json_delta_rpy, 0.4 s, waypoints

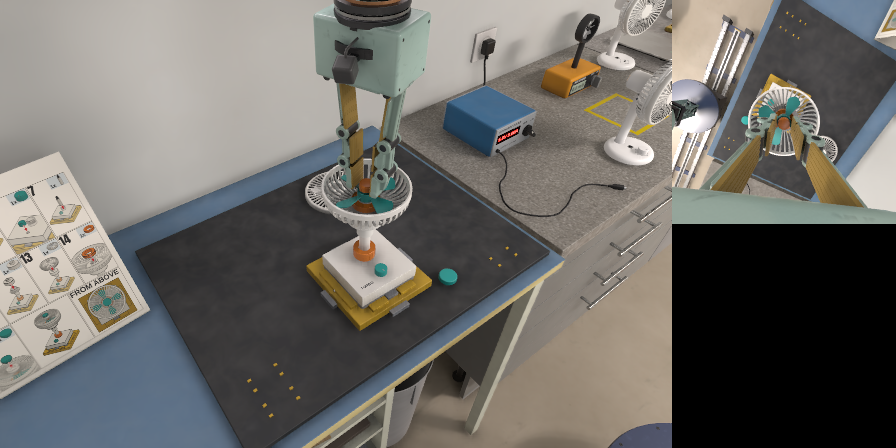R 493 -682 243, 0 0 -100, 36 -93 0, 29. Camera 850 -235 689, -40 -60 -69, -82 57 -2

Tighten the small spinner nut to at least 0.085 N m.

{"arm": {"position": {"x": 0.0, "y": 0.1, "z": 0.0}, "rotation": {"roll": 0.0, "pitch": 0.0, "yaw": 39.1}}}
